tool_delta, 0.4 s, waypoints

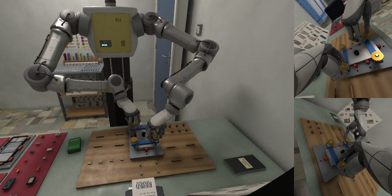R -73 465 620, -1 100 0, 71 0 -71, 25, tips 15 30 134, 25 71 135, 6 72 135, -11 44 63. L 47 465 524, 1 100 1, 92 -2 39, 25, tips 15 -29 134, 26 -70 134, 6 -70 134, -11 -47 60. Base. Camera 544, 0 45 89, 100 -1 0

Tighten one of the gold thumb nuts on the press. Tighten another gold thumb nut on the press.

R500499500500500410498t500502500i500498500m501499501r500499507 L501498500502500411501t500499500i499498501m500500500r500502508 B500500500
